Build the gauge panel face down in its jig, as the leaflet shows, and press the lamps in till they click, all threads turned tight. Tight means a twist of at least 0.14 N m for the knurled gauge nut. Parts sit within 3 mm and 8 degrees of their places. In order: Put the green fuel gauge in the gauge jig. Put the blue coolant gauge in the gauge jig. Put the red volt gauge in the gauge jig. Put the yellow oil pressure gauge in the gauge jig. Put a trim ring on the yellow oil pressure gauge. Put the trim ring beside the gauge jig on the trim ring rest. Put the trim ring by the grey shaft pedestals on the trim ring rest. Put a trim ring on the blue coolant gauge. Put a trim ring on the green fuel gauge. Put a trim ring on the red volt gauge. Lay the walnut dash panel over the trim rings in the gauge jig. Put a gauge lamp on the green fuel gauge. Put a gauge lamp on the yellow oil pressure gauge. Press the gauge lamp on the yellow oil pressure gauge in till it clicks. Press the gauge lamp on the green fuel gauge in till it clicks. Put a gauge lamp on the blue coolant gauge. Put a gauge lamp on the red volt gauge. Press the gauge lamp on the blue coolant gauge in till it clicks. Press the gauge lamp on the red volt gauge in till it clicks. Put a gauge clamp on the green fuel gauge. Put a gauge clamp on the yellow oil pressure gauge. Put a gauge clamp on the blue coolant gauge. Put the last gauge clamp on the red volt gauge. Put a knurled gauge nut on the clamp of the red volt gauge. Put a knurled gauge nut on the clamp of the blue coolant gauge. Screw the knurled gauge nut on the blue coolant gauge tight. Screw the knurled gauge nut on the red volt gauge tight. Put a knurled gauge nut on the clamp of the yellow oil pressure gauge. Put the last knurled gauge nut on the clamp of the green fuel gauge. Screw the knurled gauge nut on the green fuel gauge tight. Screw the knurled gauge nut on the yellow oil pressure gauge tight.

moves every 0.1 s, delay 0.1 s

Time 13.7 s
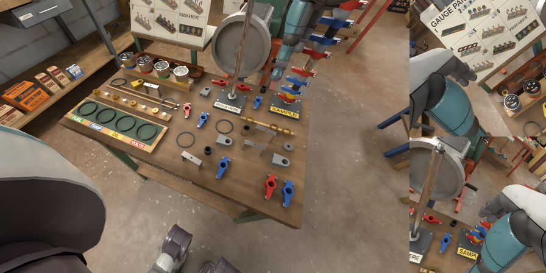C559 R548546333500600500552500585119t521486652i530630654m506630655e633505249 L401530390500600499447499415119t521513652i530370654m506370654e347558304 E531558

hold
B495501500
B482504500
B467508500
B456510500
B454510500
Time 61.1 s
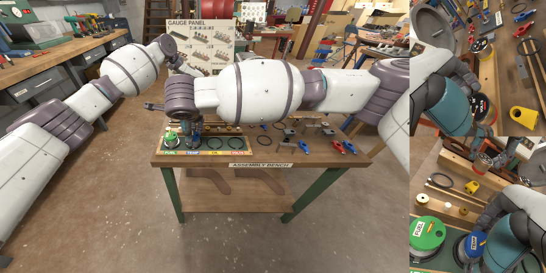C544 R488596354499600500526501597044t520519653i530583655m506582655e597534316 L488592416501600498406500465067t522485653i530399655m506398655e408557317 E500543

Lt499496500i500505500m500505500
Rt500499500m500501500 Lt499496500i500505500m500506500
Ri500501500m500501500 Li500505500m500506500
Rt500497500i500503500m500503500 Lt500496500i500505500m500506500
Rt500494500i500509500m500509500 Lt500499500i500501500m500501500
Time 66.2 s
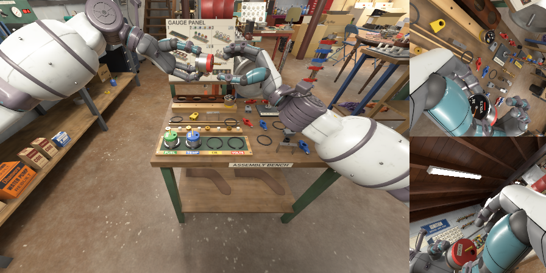C544 R516534366404500527523450583070t522513653i530603654m505603655e644587262 L493536372597499475489409460049t521478653i531409654m506407655e368553294 E500543

R477498503501500501500 Lt503478496
R479499504501500501500 L499500500
R482500504
R486499504
R492499502
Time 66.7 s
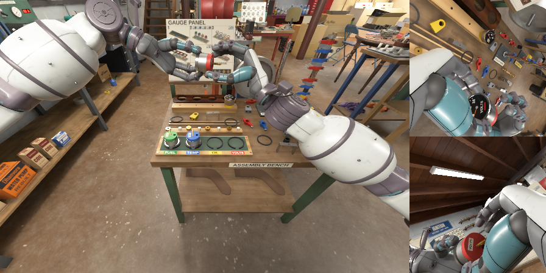C544 R506533368404498527524449583070t522513653i530603654m505603655e636591269 L493536372597499475489409460050t522478653i531409654m506408655e368553293 E500543

hold
hold
Rt500503500i500498500m500498500
Rt500506500i500494500m500495500
Rm500495500
Rt500505500i500495500m500495500
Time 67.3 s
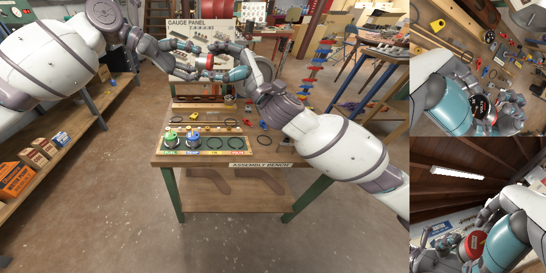C544 R505533368404498527524449583063t522516653i530599654m505600655e636591270 L493536372597499475489409460050t522478653i531409654m506408655e368553293 E500543

Rt500504500i500495500m500495500
Ri500495500m500495500
Rt500498500i500496500m500495500
Ri500496500m500494500
Ri500496500m500494500
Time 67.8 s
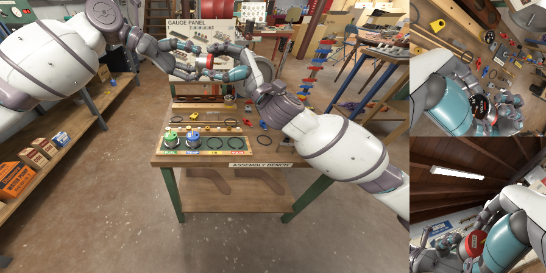C544 R505533368404498527524449583053t522518653i530592654m506592655e636591270 L493536372597499475489409460049t522478653i531409654m506408655e368553293 E500543

Ri500496500m500494500
Ri500496500m500494500
Ri500496500m500494500
Ri500496500m500499500
Ri500496500
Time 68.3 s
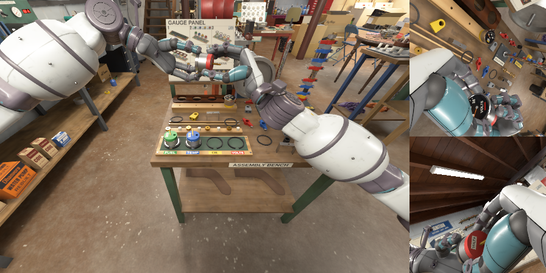C544 R505533368404498527524449583048t522517653i530586654m506584655e636591270 L493536372597499475489409460049t522478653i531409654m506408655e368553293 E500543

Rt500506500i500499500m500497499
Rt500514499i500495499m500494498 Lt501478496
Rt501521497i500489497m501492497
Rt501523496i500487496m501491497
Rt502523496i499486496m501489497
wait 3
Lt500489498i499507499m500504499
Lt499500500i500501500m500501500
Lt500501500i500499500m500499500
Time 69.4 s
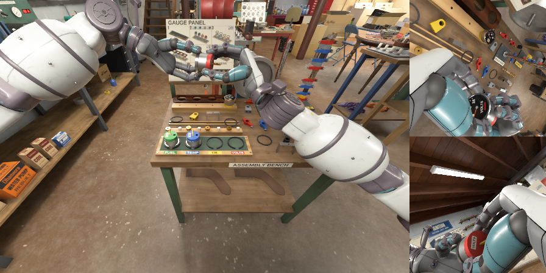C544 R505533368404498527524449582043t522520653i530584654m506583655e636591270 L493536372597499475489409460050t522478653i530408655m505407655e368553294 E500543

hold
Lt501500500i500499500m500499500
Lt500501500i500499500m500499500
Lt500505500i500495500m500495500
Lt499508500i500491500m501491500
Rt500517498i500490498m500492498 Lt500505500m500493500
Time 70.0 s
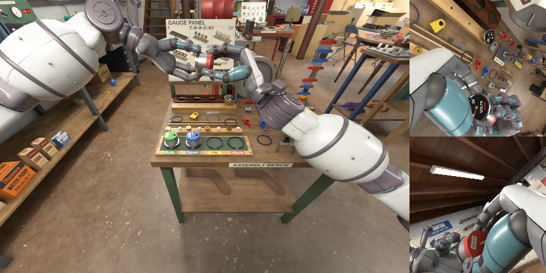C544 R505533368404498527524449583043t522520653i530584654m506583655e636591270 L493535372597499475489409460059t522483653i531404655m505403655e368553294 E500543

Ri500491498 Lt500502500i499496500
hold
hold
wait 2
R509501497499501497500 L489500503
R516503494497502494500 L479501507501500500500
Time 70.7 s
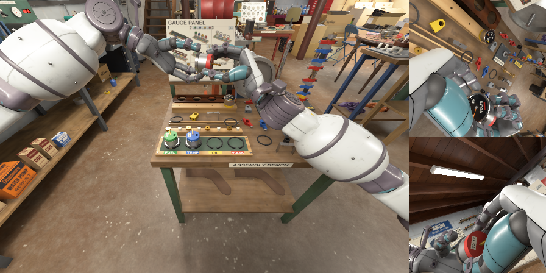C544 R505533368404498527524449583044t522519653i530584654m505582655e636591270 L493535372597499475489409460069t522486653i530398655m505397655e368553293 E500543

R517505492494503489500t500519497i500490498 L482503511506505502500
R513508492491504484500t500518497e536433493 L492506515511510503500
R513510494489506481500e531431494 L504508518515513504500
R513513493487507479500t500520497i499489497m501491497e523439495 L513510519517515505500
R512513492487507478500t501523496i499488496e516448497 L519510518518517505500
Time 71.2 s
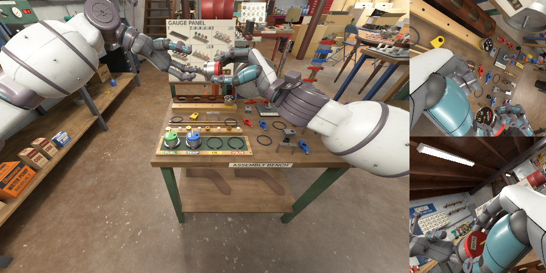C544 R512538365408521532519455587044t522519653i530584655m505582655e651567266 L487538378593507464486415450069t522486653i530398655m505397655e371554296 E500543

R512513491487506476500t501524496i499487496m501490496e509454501 L520510518519517505500
R511513492486506476500e503458506 L521510518520517505500
R511513492486507476500e499463510 L521510519521517506500
R510513492486507476500 L521510518521518506500
R510515492486507476500 L521511517520518506500
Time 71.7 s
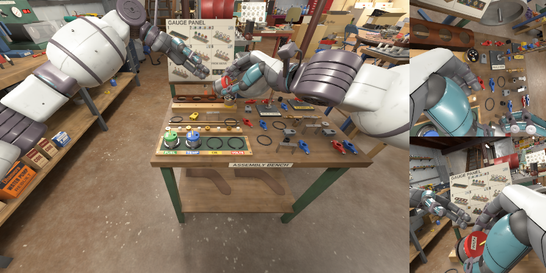C544 R519548360432567531515471594043t521519653i530583654m506582655e654542269 L498545387574534442472437427069t522486653i530398655m505397655e393551311 E500543

R509515493486507476500 L522510517520517506500
R509515494486507476500e479475529 L522510518520517505500
R508515494486507476500e476474531 L521510517521518505500
R508515495486507476500e473475532 L521511516521518506500
R508520495487507477500 L521511515521517506500
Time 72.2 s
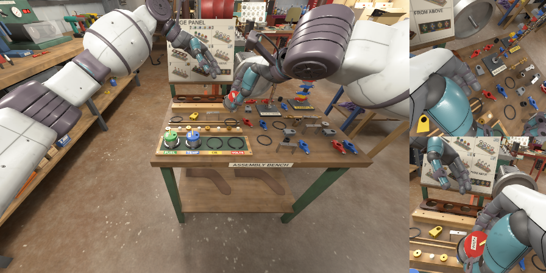C544 R526558356470594517519488598043t521519653i530583654m506582655e644529282 L508552396549562439451462421069t522486653i530398655m505397655e411545319 E500543

R507529496488506479500 L522510515521517505500
R505539497490505483500 L521511515520517505500
R503543499494504489500e484507516 L521511515520518506500
R501545500497502494500t501521496i500490497m500492497e491513509 L521511515521518506500
R500544500t501519497i500491498e498519503 L522511513521518505500
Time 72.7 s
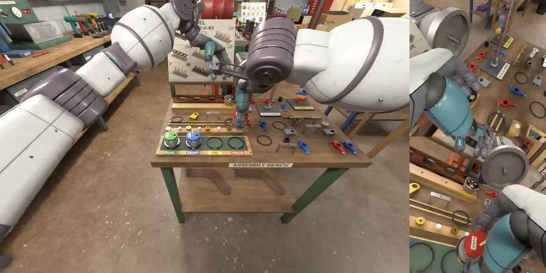C544 R531574353499600502525499597043t522519653i530583654m506582655e636529291 L517559404527584453432482429069t522486653i530398655m505397655e424542323 E500543

R500539500t501517498m500493498e501519500 L521511513521517505500
R500529500t500518497m501492497 L520512513520517506500
R500517500t500517498i499491498 L520515513520517505500
R499507500 L520519512519517505500e515502501
L515527510516514504500e509508500
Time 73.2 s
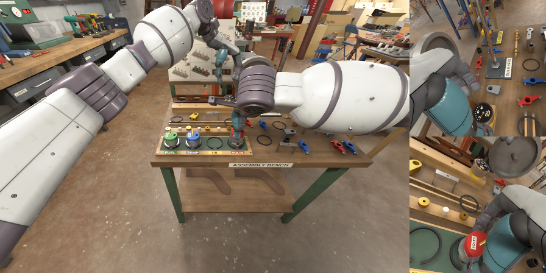C544 R531591353501600501526499597044t522519653i530584654m506583655e635537292 L527566412507598481413497451069t522486653i530398655m505397655e436540325 E500543

L510533507511509503500e504515499
L504534504506505501500e500519499
L502529501e498516499
L501517500
L500507499
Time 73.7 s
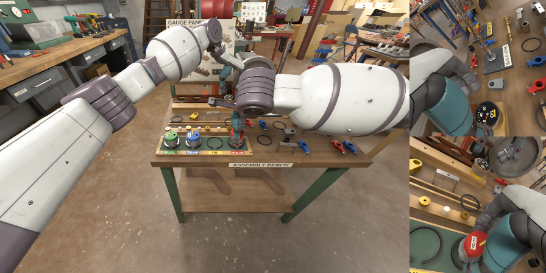C544 R531592353501600501526499597044t522519653i530584654m506582655e635537292 L531582416501600498406500465069t522486653i530398655m505397655e438547324 E500543

hold
hold
L500500500
R501502501499499501500 L500504500
R502504502498499501500 L499510501501500500500
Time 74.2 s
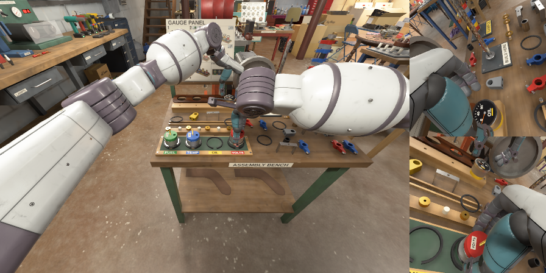C544 R531592353501600501526499597044t522519653i530584654m506582655e635537292 L531583416501600498407500464069t522486653i530398655m505397655e438547324 E500543

R502504502498499501500 L499514501
R501502501 L499515501
L499513500
R500500499 L500511500
L500508500
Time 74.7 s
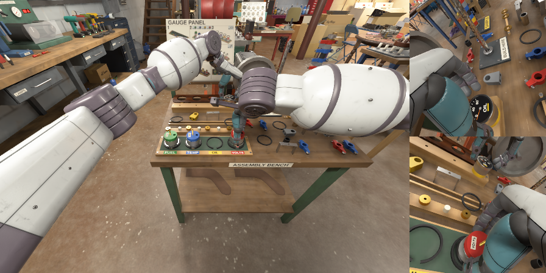C544 R531593354499600499524501597044t522519653i530584654m506582655e636538291 L531589416501600499407501464069t522486653i530398655m505397655e437551324 E500543

hold
hold
hold
R500502500499499500500
R500505500
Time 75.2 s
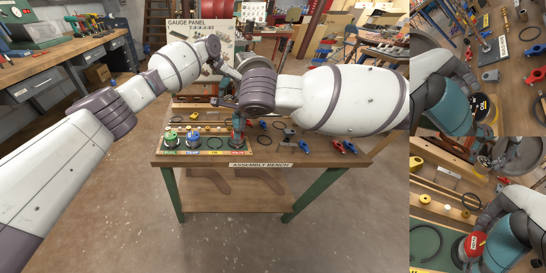C544 R531593354499600499524502597044t522519653i530584654m506582655e636538291 L531591416501600499407501464069t522486653i530398655m505397655e438552324 E500543

R500506500
R499505500
Rt499519497m500493498
R500502500t499518497
hold
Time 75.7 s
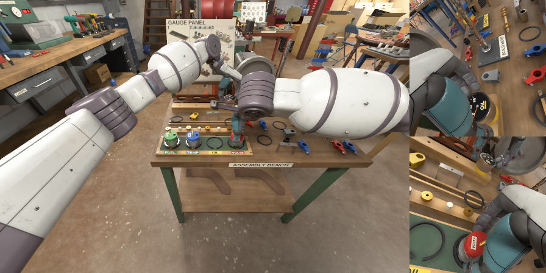C544 R531596354499600498523502597044t521519653i530584654m505583655e636539291 L531591416501600499407501464069t522486653i530398655m505397655e438552324 E500543

hold
Rt500509499i500496499m501496499 Lt500495500i500503500m500504500
Rt501500500i500499500m500499500 Lt500494500i500505500m500505500
Rt500499500i500501500m500501500 Li500505500m500505500
Lt500496500i500505500m500506500
Rt499500500i500501500m500501500 Lt500496500i500505500m500506500
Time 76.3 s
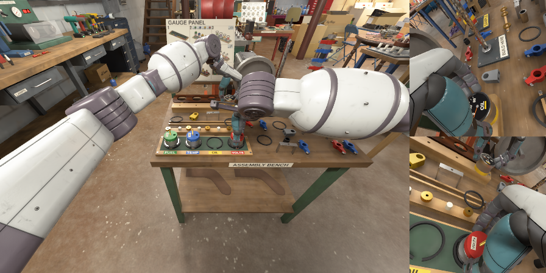C544 R531596354499600498523502597047t522517653i530585655m505584655e636539291 L531591416501600499407501464058t522481653i530403655m505403655e438552324 E500543

Rt500499500i500501500m500501500 Li500505500m500506500
Rt500496500i500506500m500506500 Lt500501500i500501500m500501500
Rt500494500i500512500m500512499 Lt500492499i500504499m500502499
Rt500494500i500513500m501514499 Lt501483497i500509498m501504498
Rt500498500i500508500 Lt501478496i500513498m501507498
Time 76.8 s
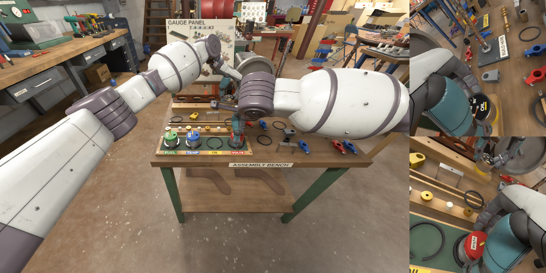C544 R531596354499600498523502597061t521513653i530594655m505593655e636539291 L531591416501600499407501464052t522479653i530407654m505407655e438552324 E500543

Rt500501500
Rt500503500 Lt501479496i500514498m500509498
Rt500504500
Lt502479496
Rt500503500
hold
Rt500501500
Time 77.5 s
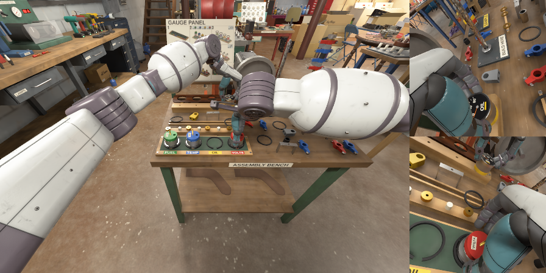C544 R531596354499600498523502597063t521516653i530599655m506600654e636539291 L531591416501600499407501464050t522478653i530408655m506407654e438552323 E500543

R500494500 L500493499
R500483500e501489500 L500481499
R500469500501500501500t500497500i500504500m500503500e501483499 L499465498499499500500
R500457500502499503500e505481495 L497453496496497499500
R499454501504498508500t500497500m500503500e512486488 L493454492491492498500
R497459503508496515500e523496477 L487467488485486496500
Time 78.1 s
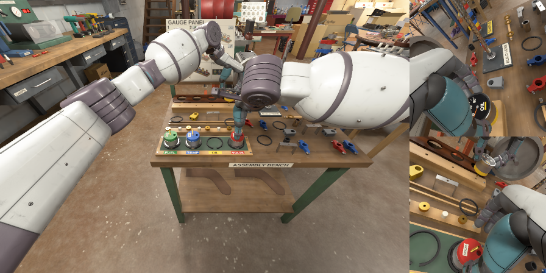C544 R531582354496600500522501597068t521514653i530603655m506602654e638532289 L530576415502600495408500461050t522478653i530408655m506407654e437544324 E500543

R496468504512495521500 L484480486480482495500
R496473505513494523500 L483484486479481494500
R496476505513494524500 L483485485479482494500
R496477505514494524500 L482486484479482494500e476502496
R495478505514494524500 L482486483478482494500e474502495
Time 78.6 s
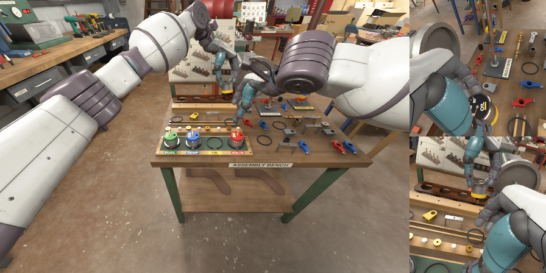C544 R527566357464592516516489598070t521513653i530603655m506603654e649537276 L523566407516593467422492438050t522478653i530408655m506407654e429543324 E500543

R495478505514493524500 L482486484478481494500
R495478506514493524500e514516473 L482486484478481494500
R495479507514494524500 L481487483479482494500
R494479507513494524500 L481487482479482494500
R494480507513493524500 L481487482479482494500
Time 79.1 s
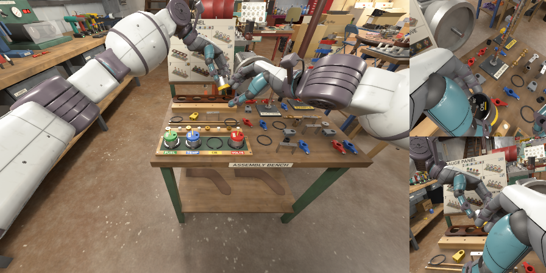C544 R523552361426560531513469594070t521513653i530603655m506603654e658547260 L514557396543570443446469421050t522478653i530408655m506407654e411548319 E500543

R494481506513494523500e498535493 L483488483480483495500
R494485505512494520500 L485490485482485495500t503478496
R493486505510495518500 L487490486483486495500
R493487505509495518500 L487491486483486496500e474505487
R493487506510495518500 L485490485483485495500
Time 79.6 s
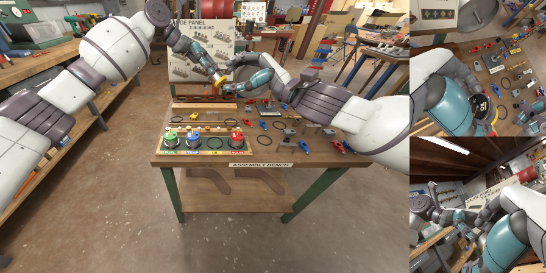C544 R519541364409527531517456588070t521513653i530603655m506603654e656562259 L508551389564547440464449422050t522478653i530408655m506407654e400552314 E500543

R494488505509496516500 L484488482482484495500
R495491505507497513500 L483488480480483494500
R497494503504499509500 L483486479479482494500
L482487479479482494500
R499500500501500502500 L483487479479482494500e466501476
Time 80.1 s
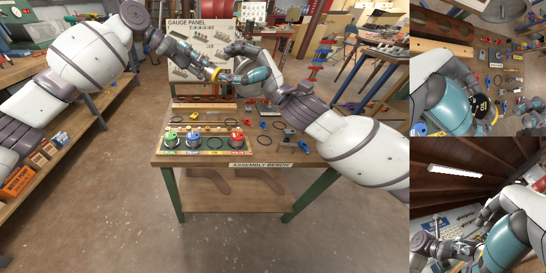C544 R517534366404501527522449583070t521513653i530603655m506603654e644589260 L501544379584521451481426435050t522478653i530408655m506408654e383555305 E500543

L484487480480483494500e468498476
L487489483483486495500
R500501500 L491493488488490497500
L495496493493494498500
L498498497497498499500
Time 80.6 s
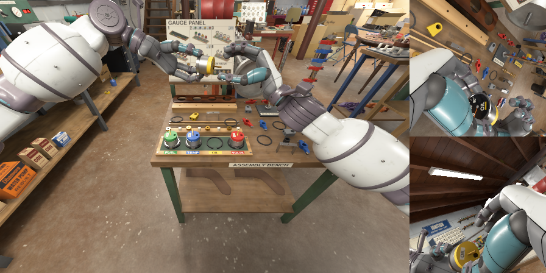C544 R517534366404499527523449583070t521513653i530603655m506603654e643592261 L494537371596501473489410457050t522478653i530408655m506408654e369555294 E500543

R500500500
hold
hold
R490500500501500500500
R481499500
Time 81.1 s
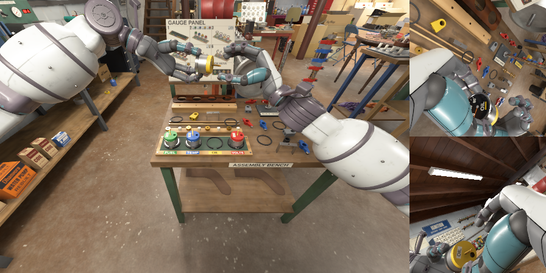C544 R517534366404499527523449583070t521513653i530603655m506603654e641592261 L493536371597499475489409459050t522478653i530408655m506408654e368555293 E500543

R476499501501500501500
R478499503e484509515
R481500503e486505514
R485499503e489502511
R492500502e493501506
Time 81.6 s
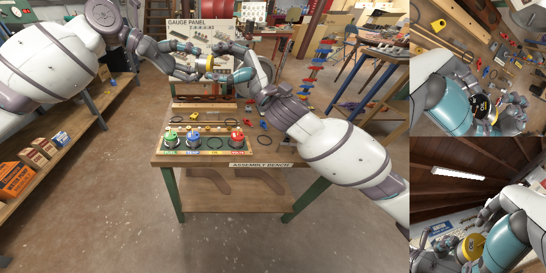C544 R506534367404498526524448582070t521513653i530603655m506603654e634596268 L493536370597499475489409459050t522478653i530408655m506408654e368555293 E500543

R497500501e498500502
Re500500501
Rt500502500i500498500m500498500
Rt500505500i500495500m500495500
Rt500505500
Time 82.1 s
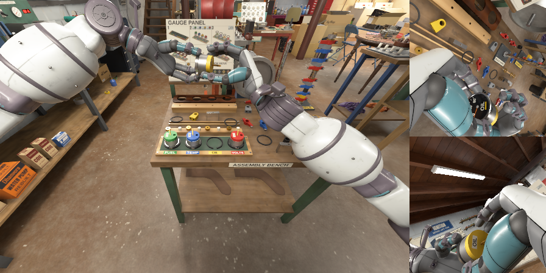C544 R504534368404498527524448582068t521514653i530602655m506602654e633596269 L493536370597499475489409459050t522478653i530408655m506408654e368555293 E500543

Rt500505500i500495500m500495500
Rt500504500i500495500m500495500
Rt500504500i500495500m500495500
Rt500499500i500495500m500495500
Rt500498500i500495500m500495500
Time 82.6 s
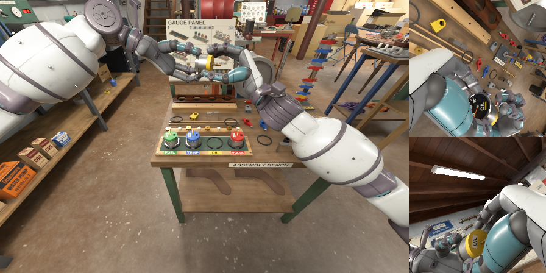C544 R504534367404498527524448582054t522519653i530594655m506594654e633596269 L493536371597499475489409459050t523478653i530408655m506408654e368555293 E500543

Ri500495500m500495500
Ri500495500m500495500
Ri500495500m500495500
Ri500495500m500495500
Ri500499500m500495500
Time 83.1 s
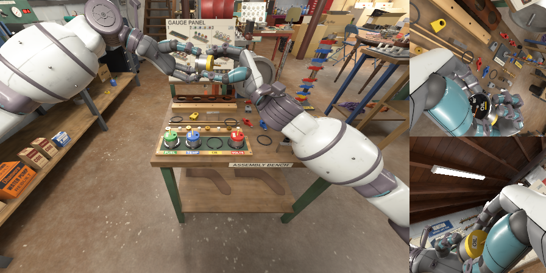C544 R504534368404498527524448582049t521517653i530587655m506587654e633596269 L493536370597499475489409459050t523478653i530408655m506408654e368555293 E500543

Rm500499500
Rt500510499i500495499m500499499
Rt501519497i500489497m500496498
Rt501524496i499485496m500493497
hold
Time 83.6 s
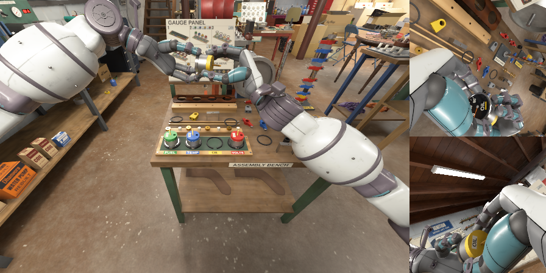C544 R504534367404498527524448582044t521521653i530585654m506585654e633596269 L493536370597499475489409459050t523478653i530407655m506408654e368555293 E500543

Ri499484496m500491497
Rm500491498
Rt502522496
Lt501484497i499511498m500506499
Lt500495500i500504500m500502500
Lt500501500i500499500m500499500
hold
L500500500i500499500m500499500
Lt500501500
